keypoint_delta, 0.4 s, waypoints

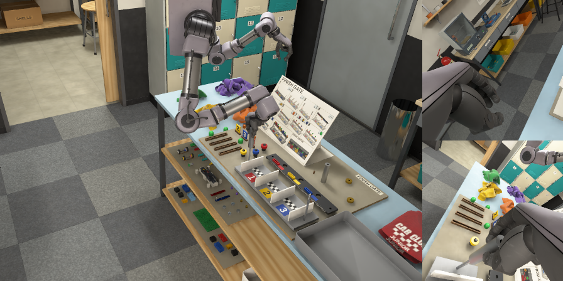R 221 992 1509, 2 100 4, -25 -3 97, 14, tips 15 33 123, 22 62 125, 5 63 125, -12 43 56, -28 40 51. L 425 879 2090, 0 100 0, -100 0 1, 17, tips 15 -31 124, 22 -62 126, 5 -63 125, -11 -40 66, -27 -38 59. Base. Camera 1203, 2 57 82, 100 -4 0

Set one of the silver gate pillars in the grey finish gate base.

R499586501497500512504501485t504526489i499488496m500485493r500500500l500500500 L500500500496500500505500500t500500500i500500500m500500500r500500499l500500500 B500500500
